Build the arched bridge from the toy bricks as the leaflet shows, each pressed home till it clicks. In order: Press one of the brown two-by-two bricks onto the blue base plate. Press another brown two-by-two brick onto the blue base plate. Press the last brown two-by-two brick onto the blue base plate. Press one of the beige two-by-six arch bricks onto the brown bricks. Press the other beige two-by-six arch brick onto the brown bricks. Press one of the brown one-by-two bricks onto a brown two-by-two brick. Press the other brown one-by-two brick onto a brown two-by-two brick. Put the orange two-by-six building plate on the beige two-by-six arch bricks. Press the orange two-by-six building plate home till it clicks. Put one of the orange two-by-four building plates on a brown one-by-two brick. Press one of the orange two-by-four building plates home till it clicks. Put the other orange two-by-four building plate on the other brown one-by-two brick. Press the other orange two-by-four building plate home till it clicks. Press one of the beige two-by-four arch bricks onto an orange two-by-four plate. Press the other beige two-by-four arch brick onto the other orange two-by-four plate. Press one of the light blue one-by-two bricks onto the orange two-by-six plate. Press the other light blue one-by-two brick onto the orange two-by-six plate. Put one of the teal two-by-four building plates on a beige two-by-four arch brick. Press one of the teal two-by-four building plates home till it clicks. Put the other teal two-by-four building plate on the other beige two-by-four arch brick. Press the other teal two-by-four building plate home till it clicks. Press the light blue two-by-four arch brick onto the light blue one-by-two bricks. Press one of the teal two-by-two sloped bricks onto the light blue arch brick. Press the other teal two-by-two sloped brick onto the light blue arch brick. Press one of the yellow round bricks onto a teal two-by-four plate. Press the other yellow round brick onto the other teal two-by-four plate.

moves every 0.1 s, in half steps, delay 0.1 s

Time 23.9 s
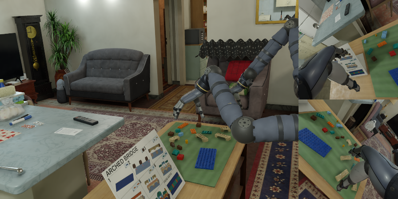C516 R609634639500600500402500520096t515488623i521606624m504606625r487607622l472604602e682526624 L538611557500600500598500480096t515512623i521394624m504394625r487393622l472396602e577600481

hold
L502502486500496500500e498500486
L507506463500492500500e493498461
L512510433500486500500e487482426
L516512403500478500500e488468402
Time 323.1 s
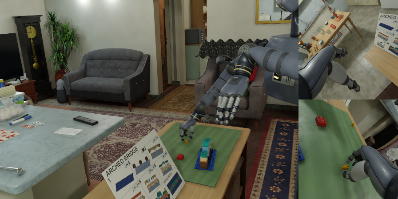C516 R546688655493600497405493469011t515529624i515566625m506543574r490540566l478539560e628586685 L562584479500600500571500571096t515512623i521394624m504394625r487393622l472396602e632547434

Rt500504500i500495500
Rt500504500i500495500
Rt500505500i501495500
Rt500504499i500496499
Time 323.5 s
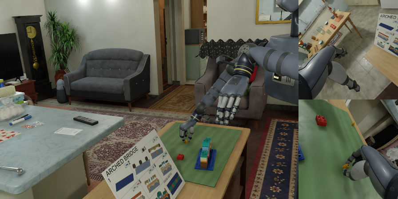C516 R546688655493600497405493469005t515533625i515561626m506543574r490540566l478539560e628587685 L562584479500600500571500571096t515512623i521394624m504394625r487393622l472396602e632547434

Rt501511496i502490496m500500498r500500498l500500498
Rt502517493i503484493m500500497r500500497l501500497
Rt502518493i503483493m500500497
Rt501518494i502483494m500500497r500500497l501501497
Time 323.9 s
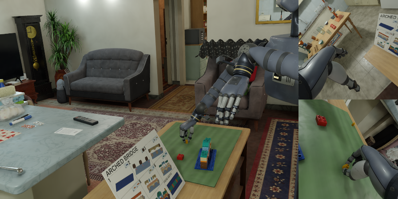C516 R546688655493600497405493469002t515534624i516559625m506543572r490540564l479539558e628587685 L562584479500600500571500571096t515512623i521394624m504394625r487393622l472396602e632547434

Rm500500497r500500497
R506496497t502518494m500500497l500500498
R518478484500498500500m500500497r500500497l500500498
R534456466500494500500
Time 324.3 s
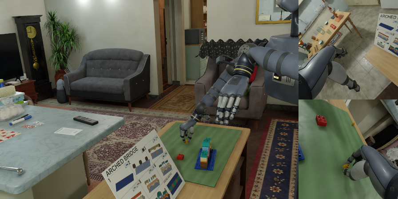C516 R546688655493600497405493469002t515534624i516559625m506544569r490540561l479540555e629587685 L562584479500600500571500571096t515512623i521394624m504394625r487393622l472396602e632547434

R555438444500490500500m500500497r500501497l500501498
R571430428500488500500
R578434423500488498500m500500497r499501498l500501498
R574442422498488498500
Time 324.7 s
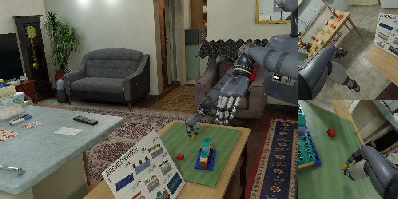C516 R556676644493600498408493462002t515534624i516559625m506544566r491541558l479541553e642583686 L562584479500600500571500571096t515512623i521394624m504394625r487393622l472396602e632547434

R562460433498488498500
R548480449500490500500m500501498r500501499l500501499
R532496468498494500500
R520506482498496500500
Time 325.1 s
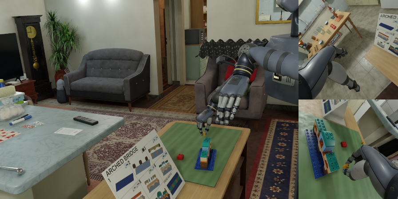C516 R569666629494600498411494455002t515534624i516559625m506544563r490541557l478541551e654583685 L562584479500600500570500571096t515512623i521394624m504394625r487393622l472396602e632547434

R511506493
hold
R502502500
hold
hold
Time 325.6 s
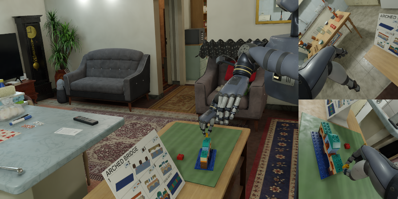C516 R571667627494600497412493454003t515534624i516559625m506545562r490542556l478542551e655584684 L562584479500600500571500571096t515512623i521394624m504394625r487393622l472396602e632547434

R504504502
R504506502498500504500
R502508500
R504510500
R502510500
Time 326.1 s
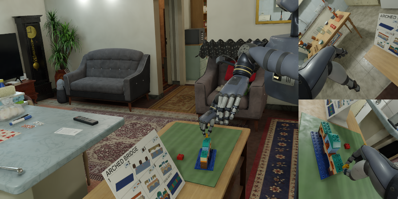C516 R571668627493600496412492454003t515534624i516559625m506545562r490542556l478542551e656585684 L562584479500600500571500571096t515512623i521394624m504394625r487393622l472396602e632547434

R502510500
R502512500
R504516502
R502514502
